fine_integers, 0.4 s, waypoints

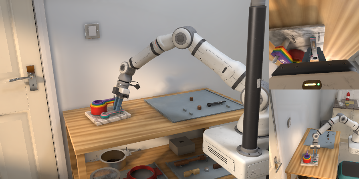R 566 478 59, -7 37 -93, -99 -14 1, 22. Base. Camera -833 854 571, 91 -32 -27, -34 -94 -6
56576,47795,5869,-21640,18748,4383,2208,0,0,0

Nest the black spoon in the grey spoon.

56548,47488,6925,-21639,18739,4371,2903,-10,-2,2
